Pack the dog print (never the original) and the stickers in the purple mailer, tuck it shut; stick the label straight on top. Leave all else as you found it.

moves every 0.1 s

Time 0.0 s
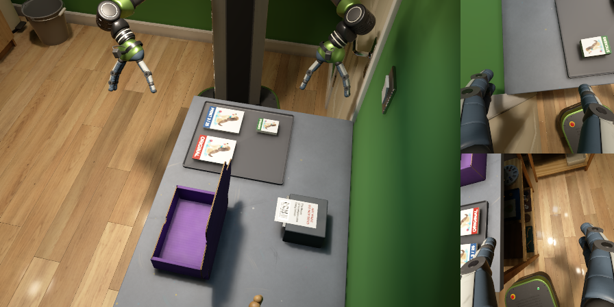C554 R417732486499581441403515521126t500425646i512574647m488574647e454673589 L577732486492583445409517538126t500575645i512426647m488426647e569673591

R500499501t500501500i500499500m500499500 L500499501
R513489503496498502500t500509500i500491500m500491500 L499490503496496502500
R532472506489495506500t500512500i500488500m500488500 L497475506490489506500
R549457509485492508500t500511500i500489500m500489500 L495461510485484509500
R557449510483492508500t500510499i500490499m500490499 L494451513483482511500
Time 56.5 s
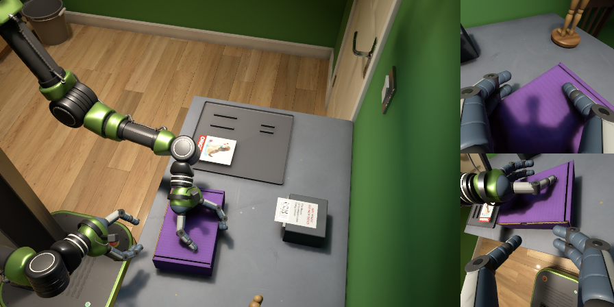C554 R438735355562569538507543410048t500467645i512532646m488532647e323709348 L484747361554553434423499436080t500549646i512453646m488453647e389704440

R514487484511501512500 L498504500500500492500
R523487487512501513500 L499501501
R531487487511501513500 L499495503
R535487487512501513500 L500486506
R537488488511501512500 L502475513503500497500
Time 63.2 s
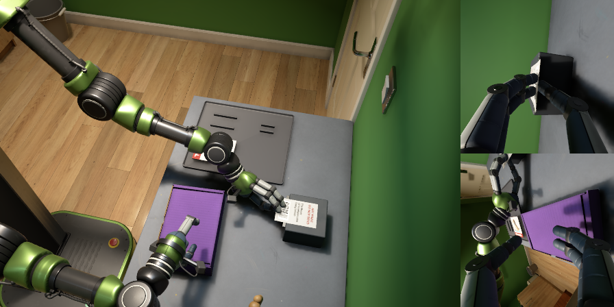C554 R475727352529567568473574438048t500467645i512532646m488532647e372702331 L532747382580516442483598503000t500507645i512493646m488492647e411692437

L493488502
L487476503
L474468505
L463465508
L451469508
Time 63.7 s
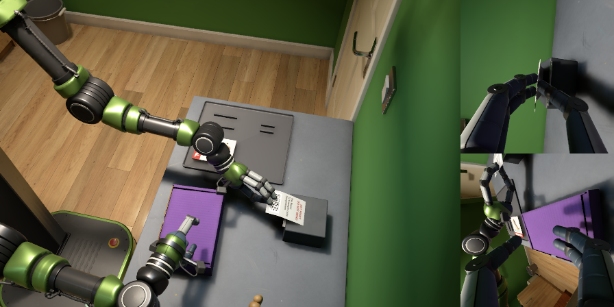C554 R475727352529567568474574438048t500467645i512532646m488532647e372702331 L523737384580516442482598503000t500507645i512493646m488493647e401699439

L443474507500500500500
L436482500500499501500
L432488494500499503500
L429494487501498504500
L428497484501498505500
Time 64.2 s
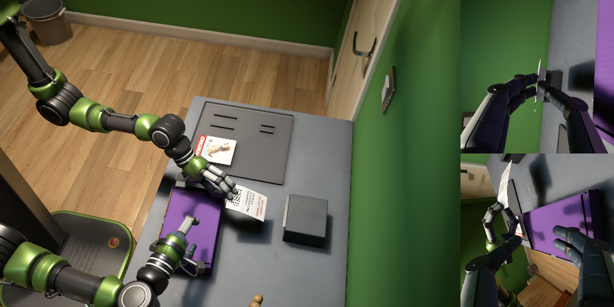C554 R475727352529567568473574438048t500467645i512532646m488532647e372702331 L498731383580519443479598504000t500507645i512493646m488493647e376708445

L428499482501498505500
L428500482500498505500
L428500482500498505500
L431500483501498505500
L452500488
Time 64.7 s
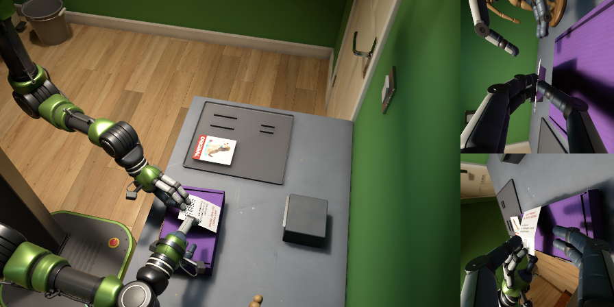C554 R475727352529567568473574438048t500467645i512532646m488532647e372701331 L465731375580527447470595505000t500507645i512493646m488493647e357710453

L475499494500500502500
L493500499
hold
hold
hold
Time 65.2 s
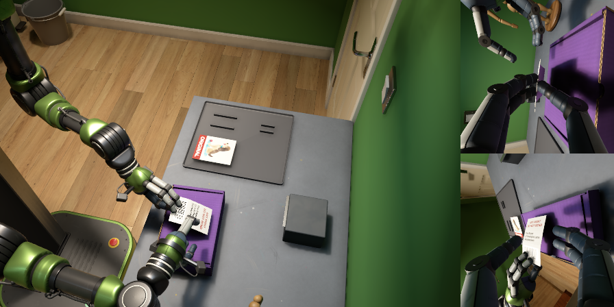C554 R475727352529567568473574438048t500467645i512532646m488532647e372701331 L461731374580528447469595504000t500507645i512493646m488493647e354710455

hold
R500502510 L499502501500500502500
R501506520 L500506502501500506500
R502509529 L500510502502499510500
R502509532 L500512502502500513500
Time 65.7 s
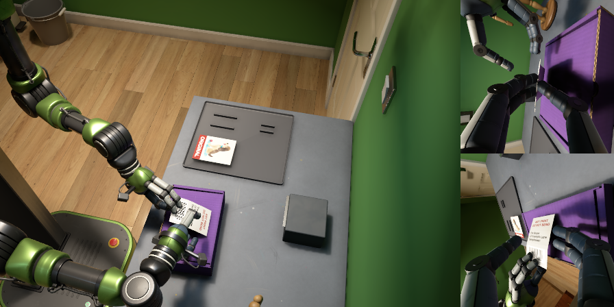C554 R476730359529567568473574438048t500467645i512532646m488532647e372702333 L461733374578535448462592505000t500507645i512493646m488493647e355710454

R503510532 L499514502502500516500
R502510530 L499515501502500518500
R502511526 L498515501503500519500
R501511521 L499515500503500518500
R500512516 L499513500503500517500
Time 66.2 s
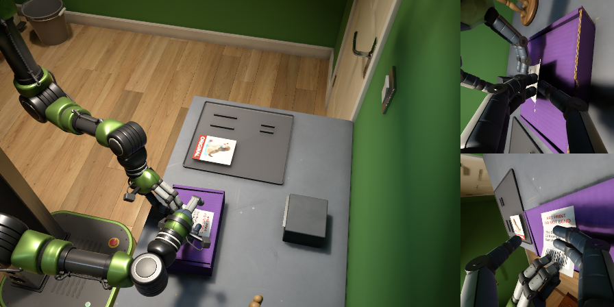C554 R477734370529567568473574438048t500467645i512532646m488532647e371702337 L461741375566556449439579508000t500507645i512493646m488493647e363710449

R499513511 L499511500502500514500
R498514507 L499506500502500509500
R498514504
R498513502
R498511500 L499500501500500501500
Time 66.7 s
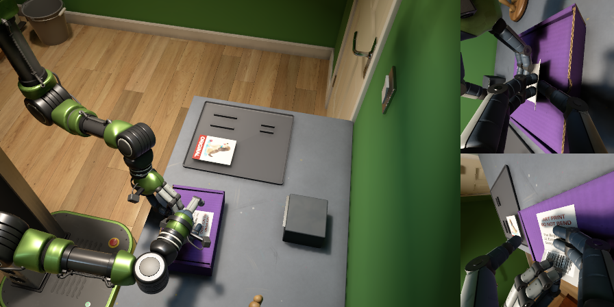C554 R477741373529567568473574438047t500467645i512532646m488532647e371703338 L461743375560563451432572510000t500507645i512493646m488493647e367709446

hold
hold
Rm500502500 L499499500t500495498m500502500
Ri500502501m500503500
Ri500503501
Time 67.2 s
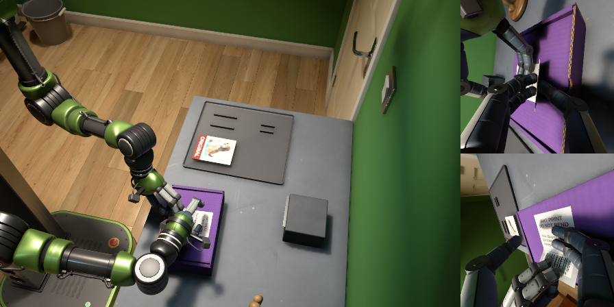C554 R477742372529567568473574438046t500467645i512530646m488530647e371702338 L461744375559564451431572510000t500507646i512493647m488493647e368709446

R500502500m500504500 L499499500500500499500t500496498i500503499m500502499
R500503500 L499498500501498497500t500499500i500501500m500501500
R499504499i500504501m500504500 L500497499503496495500t500501500i500499500m500499500
R499505499i500505501m500505500 L502495498505493493500t500502500i500498500m500497500
R499505499 L505493497506491491500t500503500i500496500m500496500
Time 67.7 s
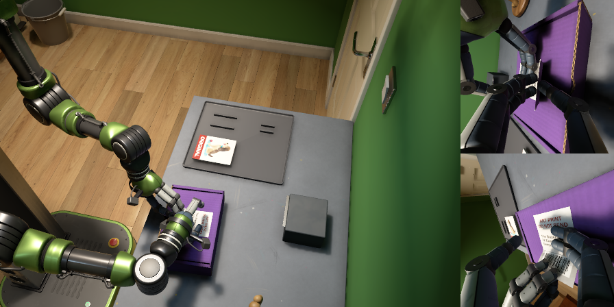C554 R477742372530568568473574438045t500467645i512529646m488529646e371702337 L462743375566562457435575509001t500510646i512492647m488492647e367709446

Ri500507501m500507501 L506492497507490489500t500504500i500495500m500495500
L505490497507489488500t500506499i500495500m500494500
Ri500508501m500508501 L504489497507488488500t500505499m500496500
Ri500509501m500509501 L502487498506488488500
Ri500510501 L500486498505490490500t500499498
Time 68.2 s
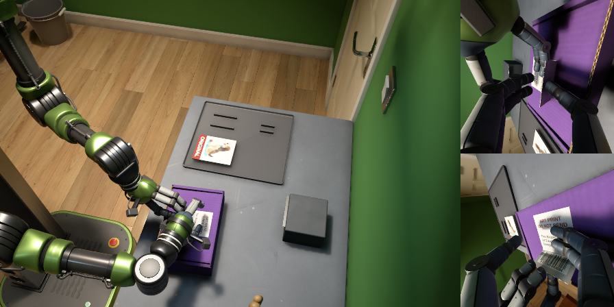C554 R477742372529568567473574438044t500467645i512528646m488529646e372702337 L464739374581553475447585507020t500523647i512486647m488486647e366709445

Rm500510501 L499484499503493492500t500495498
R499505500i500511501 L498482500502495494500t500491497
Ri500512501m500511501 L497481500501496496500t500486496
Rm500512501 L497481501501497497500t500481495
Ri500513501 L497483501t500477494
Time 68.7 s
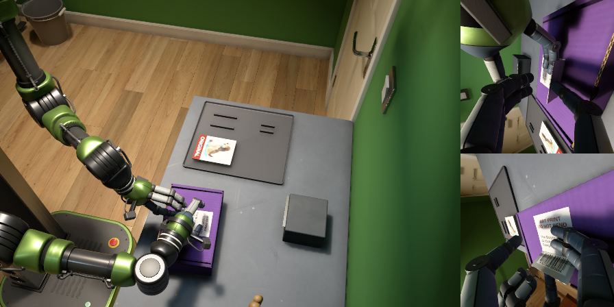C554 R477741372529568567473573438044t500467645i512529647m488528646e371702337 L464734374586548483453588507028t500531649i512486647m488486647e366709444

Rm500514501 L497486501500499499500t500474492
Ri500514500m500515501 L498489501500499499500t500471491
Rm500516501 Lt500468489
Ri500515500m500517501 Lt500467488
Ri500515501m500518502 Lt500467486
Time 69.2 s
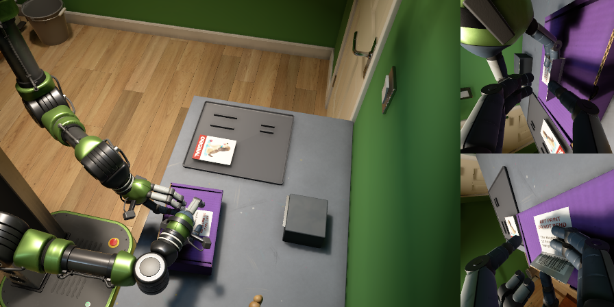C554 R477741372529568567473573437044t500467645i512530646m488527646e372702337 L464733374587547484453588507022t500525648i512486647m488486647e366709443

Ri500515501m500519502 L498491500t500467485
Ri500515501m500520501 Lt500467484
Ri500516501m500521501 L498489500t500468484
R498510501m500515501 L498489500t500487495
Rm500514501 L499494501t500514508
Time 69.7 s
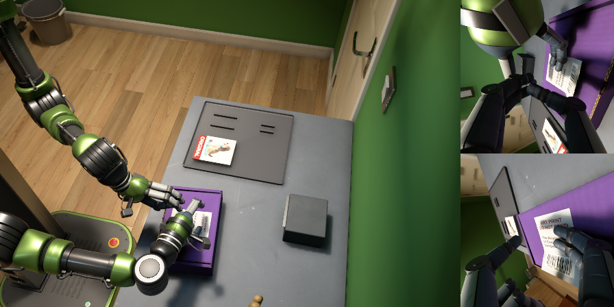C554 R477741371530568567474574438048t500467645i512533646m488533647e372702337 L463730374587546484454589506000t500496636i512486647m488486647e366709443

L501493500t500520511
L501493500t500515507
Ri500513502 L501493500
R498509502
hold
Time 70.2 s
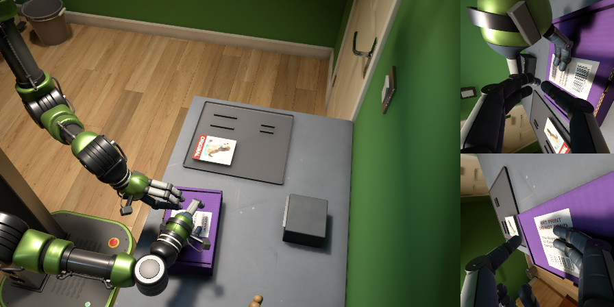C554 R477741371530568567474574438048t500467645i512532646m488532646e372702337 L463727374587547484454588506011t500514646i512486647m488486647e367709443

Lt500501500
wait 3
R499509502
L501500501
Ri500513502
Ri500513503
L501500500
hold
Ri500514502
Rm500515502 L500500501t500501500i500499500m500499500
R498503502 L489494505499499501500t500509500i500490500m500491500
R498495502i500515502 L475484512497498501500t500518500i500482500m500483500
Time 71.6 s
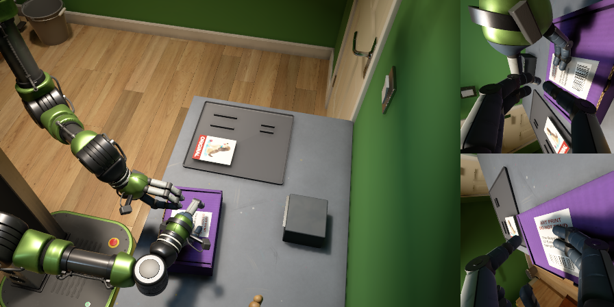C554 R477741371530568567473574438048t500467645i512532647m488533647e372702337 L462726374587547484453588506021t500520646i512482647m488482647e367709443

R495491504 L474481529491495504500t500524500i500476500m500476500
R489490505501499500500 L485484548484491506500t500521500i500479500m500478500
R477492509501498500500i500508500m500507500 L498489563479488508500m500486499
R464494514501496500500i500502499m500500499 L505492569476486509500
R464497515i500492498m500490498 L507494570476486509500
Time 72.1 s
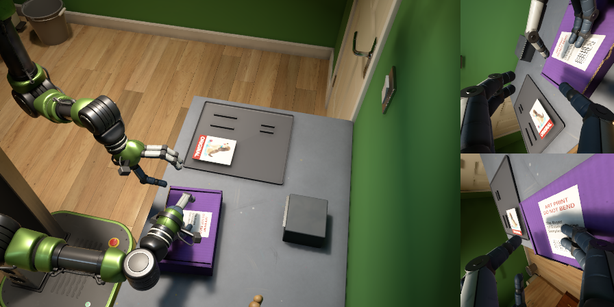C554 R469738375528567569475574438059t500467645i512544648m488544648e365705339 L458721397584552484445580476068t500543646i512458647m488458647e356710454

R471501511500497500500i500489498m500488498 L508494570476485509500
R484506505i500490499 L509494569476485509500
R492511502m500495500 L509494569476485509500
R497513500 L507496553482489507500
R498512500 L503497530
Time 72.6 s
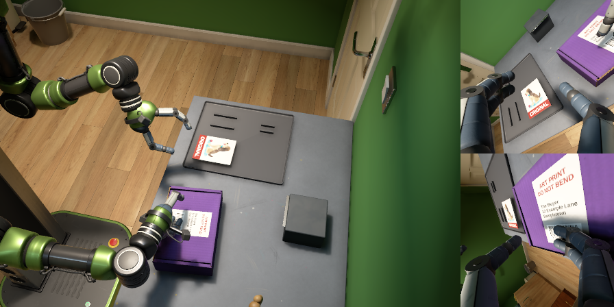C554 R463741377526567569476574437048t500467645i512533647m488533647e359707340 L462719424580557482444559442069t500544646i512458647m488457646e347709453

R499507500
L499499502499499500500
R499500501i500502500m500501500
R499495501i500503500
R499486501m500502500
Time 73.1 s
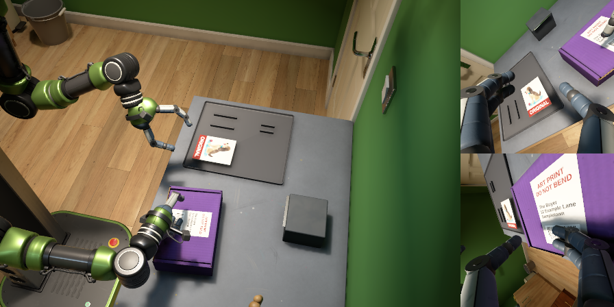C554 R463741377526567569476574437047t500467645i512531647m488531647e359707340 L462719425580557481445558440069t500544646i512458647m488457646e347709452

R498478500
R491475489496504496500
R481477473489510492500
R473480461483515488500
R470481455481517486500
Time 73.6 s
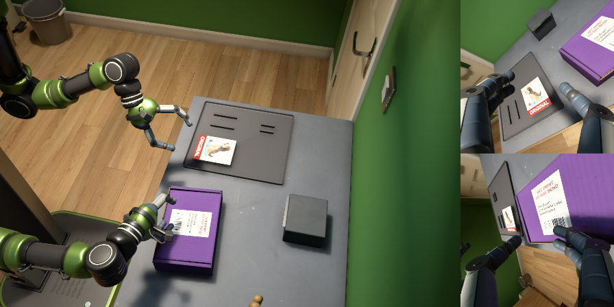C554 R457732367541573556475567431048t500467645i512532647m488532647e348709341 L462718425580557481445558440069t500544646i512458647m488457646e347709452

R469482454480517486500
R470483454480517486500
R470484455480517486500
R471484455480517486500
R470484454480518486500
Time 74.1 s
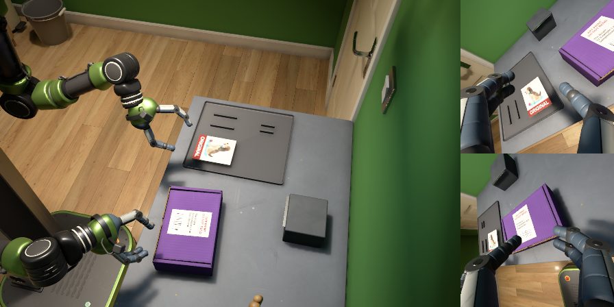C554 R445725346566572520468551420048t500467645i512532647m488532647e324709347 L462718425580557482445558440069t500544646i512458647m488457646e347709452

R470484454479518486500
R470484454479518486500
R471484455479517486500
R477488466484513489500
R487494481
